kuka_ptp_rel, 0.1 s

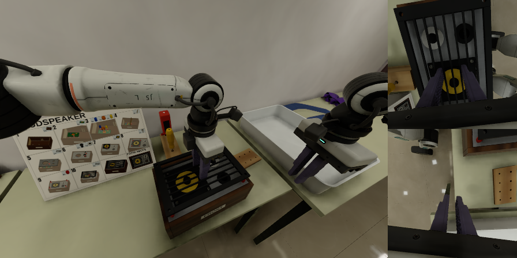R joints 94 89 -80 132 -81 100 -44, 300 -359 952, 0 0 -100, 100 -3 0, 15. L joints 106 -1 -98 87 -73 82 10, 386 -82 941, 0 0 -100, -97 -23 0, 39. Torso joints 326. Base. Camera 154 -17 1305, 76 -15 -63, -19 -98 0

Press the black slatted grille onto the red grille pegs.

L: PTP_REL {A1 -0.19, A2 -0.15, A3 -0.17, A4 -0.08, A5 -0.17, A6 -0.18, A7 0.04}
L: GRIP(29.0)
